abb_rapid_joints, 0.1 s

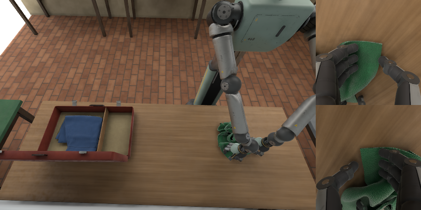R joints 48 -11 -30 15 -32 -63 -165, 593 -29 19, -5 -4 -100, -74 -67 7, 39, tips 0 -29 144, 23 28 147, 0 28 146, -23 28 146. L joints 68 10 -118 52 -52 5 -11, 549 121 20, -6 -4 -100, 85 52 -7, 39, tips 0 29 145, 23 -28 147, 0 -28 147, -23 -28 146. Torso joints 934. Base. Camera 877 -519 1100, -51 -1 -86, -4 100 1
T_ROB_R: MoveAbsJ [48.3,-11.4,-29.8,15.0,-32.1,-62.8,-165.3], vmax, fine, tool0;
T_ROB_R: g_MoveTo 38.7;
T_ROB_R: Set_thumb [0.0,-28.8,144.5];
T_ROB_R: Set_index [23.0,28.0,146.8];
T_ROB_R: Set_middle [0.0,27.7,146.4];
T_ROB_R: Set_ring [-23.0,27.8,146.4];
T_ROB_L: MoveAbsJ [68.0,10.0,-118.2,52.1,-52.4,4.6,-10.7], vmax, fine, tool0;
T_ROB_L: g_MoveTo 39.2;
T_ROB_L: Set_thumb [0.0,29.0,145.1];
T_ROB_L: Set_index [23.0,-27.6,146.5];
T_ROB_L: Set_middle [0.0,-27.9,146.7];
T_ROB_L: Set_ring [-23.0,-27.5,146.3];
Set_torso [934.2];
Set_base [0.0,0.0,0.0];

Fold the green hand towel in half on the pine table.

T_ROB_R: MoveAbsJ [48.5,-11.7,-29.3,13.9,-30.7,-62.5,-166.8], vmax, fine, tool0;
T_ROB_R: g_MoveTo 39.5;
T_ROB_R: Set_thumb [0.0,-29.7,145.3];
T_ROB_R: Set_index [23.0,27.5,147.0];
T_ROB_R: Set_middle [0.0,28.2,146.9];
T_ROB_R: Set_ring [-23.0,27.8,146.9];
T_ROB_L: MoveAbsJ [67.9,9.8,-118.3,51.6,-52.4,4.8,-10.8], vmax, fine, tool0;
T_ROB_L: g_MoveTo 40.4;
T_ROB_L: Set_thumb [0.0,29.3,145.2];
T_ROB_L: Set_index [23.0,-28.0,146.6];
T_ROB_L: Set_middle [0.0,-27.5,147.2];
T_ROB_L: Set_ring [-23.0,-27.9,146.3];
Set_base [0.0,-0.1,0.0];
